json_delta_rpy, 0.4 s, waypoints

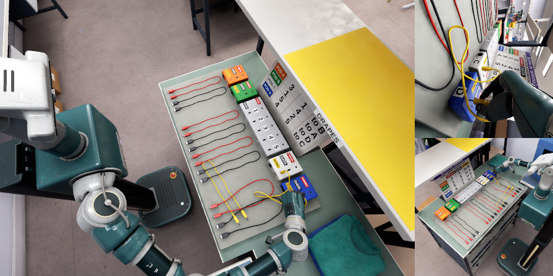R 653 -339 904, 73 2 -69, 1 100 4, 1, tips 16 35 125, 16 58 126, 7 45 64, -10 42 57, -22 42 52. Base. Camera 334 -294 1723, 9 37 -92, 93 -36 -5

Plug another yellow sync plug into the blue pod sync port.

{"arm": {"position": {"x": -0.3, "y": -0.6, "z": -3.7}, "rotation": {"roll": 0.1, "pitch": 0.1, "yaw": 0.0}, "grip": 0.00, "thumb": {"thumb_x": 1.3, "thumb_y": 9.4, "thumb_z": -2.6}, "index": {"index_x": 1.5, "index_y": -9.6, "index_z": -3.1}, "middle": {"middle_x": 0.0, "middle_y": 0.0, "middle_z": 0.2}, "ring": {"ring_x": -0.2, "ring_y": -0.3, "ring_z": -1.1}, "little": {"little_x": 0.2, "little_y": -0.6, "little_z": -0.7}}}
